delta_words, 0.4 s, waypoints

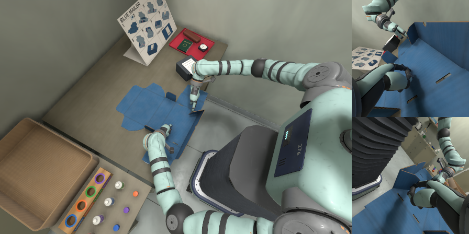R 133 785 453, 0 100 0, -31 0 -95, 0, tips 28 66 80, 23 92 102, 4 34 54. L -12 818 280, 2 100 4, -30 5 -95, 0, tips 28 -66 79, 24 -92 102, 4 -34 54. Base. Camera 1574, 4 91 42, 100 -5 0

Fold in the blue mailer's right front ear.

R left 3 down 9 near 29 ccw 14t500501499i501501500m500499500 L left 1 down 11 near 4 tipnear 3 tipleft 1 open 1t500500500i498518503m500499500 B500500500
